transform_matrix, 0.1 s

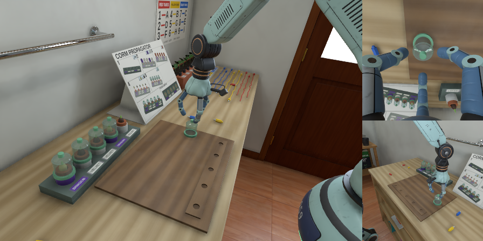R 458 -260 96, 3 0 -100, 46 89 1, 56, tips 0 -35 147, 31 18 147, -31 18 147. Base. Camera 279 454 481, 26 -83 -49, -93 -35 11
matrix: -0.888 0.458 0.031 0.458 0.458 0.889 -0.005 -0.260 -0.030 0.010 -1.000 0.096; gripper: 0.056; thumb: 0.000 -0.035 0.147; index: 0.031 0.018 0.147; middle: -0.031 0.018 0.147
base: 0.000 0.000 0.000

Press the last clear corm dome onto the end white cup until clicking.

matrix: -0.888 0.458 0.031 0.459 0.458 0.889 -0.005 -0.260 -0.030 0.009 -1.000 0.096; gripper: 0.055
